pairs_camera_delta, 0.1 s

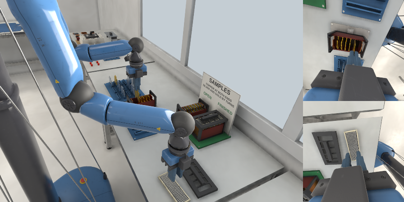R 82 254 709, -2 84 54, -86 27 -44, 20. L -77 -71 1078, -2 84 54, -91 22 -36, 2. Base. Camera 1478, 2 -84 -54

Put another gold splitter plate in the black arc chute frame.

R: position x=+0 y=+0 z=+0 | L: position x=+0 y=+4 z=+2 grip=-2 | base forward=+0 left=+0 turn_left=+0.0
